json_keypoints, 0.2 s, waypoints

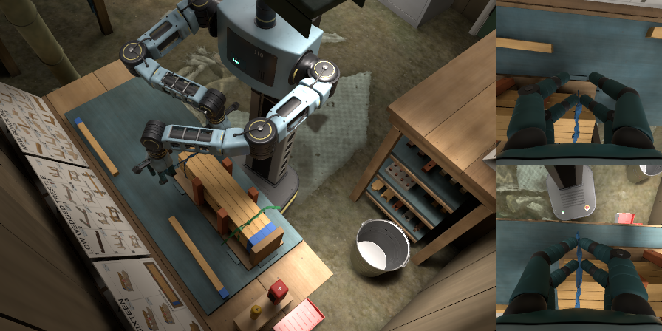R 278 15 196, -17 3 -99, 18 98 0, 1, tips 19 -9 132, 19 8 130, -19 9 128, -19 -8 128. L 526 -39 202, 5 -1 -100, -16 -99 0, 26, tips 18 21 131, 19 -21 131, -19 -8 127, -19 8 127. Base. Camera 899 541 1414, -42 -27 -87, -62 79 5
{"right": {"points": [298.1, 10.9, 314.6, 276.2, 4.6, 196.3, 279.9, 25.2, 196.4], "thumb": [18.8, -9.4, 131.7], "index": [18.6, 7.7, 129.5], "middle": [-18.6, 9.3, 128.2], "ring": [-18.6, -8.3, 128.0]}, "left": {"points": [520.2, -38.1, 321.5, 522.3, -61.8, 201.7, 529.5, -16.7, 201.6], "thumb": [18.5, 20.9, 130.8], "index": [18.6, -21.0, 131.2], "middle": [-18.6, -8.5, 127.4], "ring": [-18.6, 8.4, 127.5]}, "base": [0.0, 0.0, 0.000]}

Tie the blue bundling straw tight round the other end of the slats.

{"right": {"points": [295.7, 11.5, 314.3, 273.9, 5.6, 196.0, 277.4, 25.3, 196.1], "thumb": [18.8, -3.9, 129.7], "index": [18.6, -0.7, 125.7], "middle": [-18.6, -3.8, 121.3], "ring": [-18.6, 4.7, 121.0]}, "left": {"points": [523.0, -38.8, 320.8, 525.0, -62.4, 201.0, 532.1, -17.6, 200.9], "index": [18.6, -20.6, 131.1], "middle": [-18.6, 4.4, 120.6], "ring": [-18.6, -4.4, 120.8]}}
